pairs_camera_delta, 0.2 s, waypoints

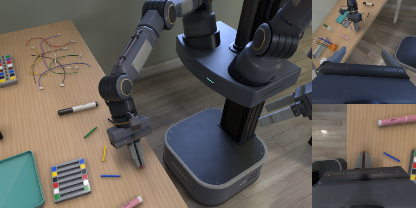R -48 163 817, 25 92 31, -85 36 -39, 5. L 268 23 689, -77 38 51, 45 -25 86, 110. Camera 694, 0 -73 -68

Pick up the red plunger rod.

R: position x=+0 y=+0 z=+0 rotation rx=+0.1 ry=+0.0 rz=+0.0 grip=+1 | L: position x=+0 y=+0 z=+0 rotation rx=-0.1 ry=+0.0 rz=+0.0
